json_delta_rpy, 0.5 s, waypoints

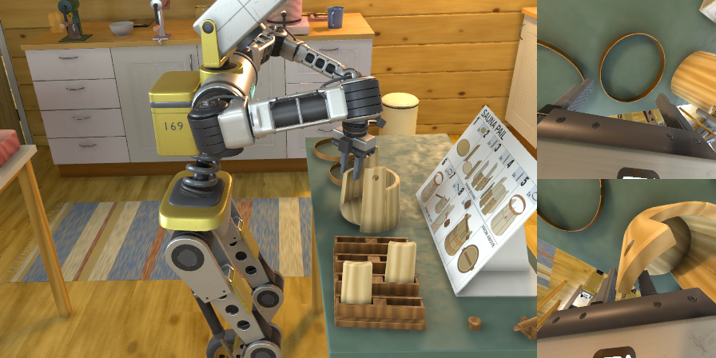R 361 77 912, -5 5 -100, 72 -69 -7, 32. L 385 315 884, 1 -39 -92, 2 -92 39, 110. Base. Camera 230 -1203 1581, -7 88 -47, 100 5 -4

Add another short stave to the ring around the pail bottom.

{"right": {"position": {"x": -5.5, "y": -24.6, "z": 38.2}, "rotation": {"roll": 0.1, "pitch": -0.5, "yaw": 6.8}, "grip": 0.33}, "left": {"position": {"x": -0.2, "y": 0.1, "z": -0.2}}, "base": {"forward": 0.0, "left": -0.1, "turn_left": 0.0}}
